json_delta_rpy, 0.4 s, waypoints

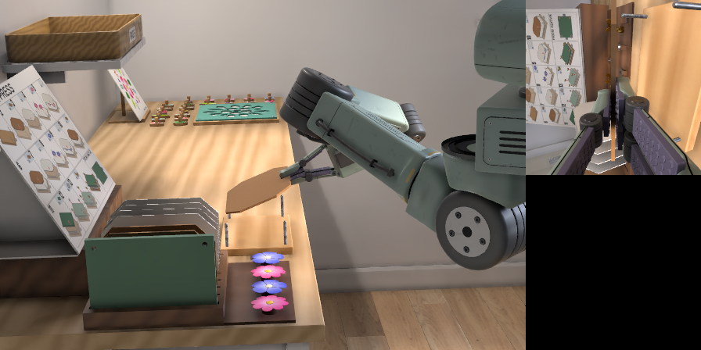R 703 -382 123, 82 42 -38, -33 -17 -93, 3. Base. Camera -13 1129 587, 44 -86 -27, -89 -45 -3

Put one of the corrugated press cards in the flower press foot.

{"arm": {"position": {"x": 2.1, "y": 1.4, "z": -36.1}, "rotation": {"roll": 1.5, "pitch": -3.0, "yaw": 0.0}, "grip": 0.00}, "base": {"forward": 0.2, "left": 0.0, "turn_left": 0.0}}
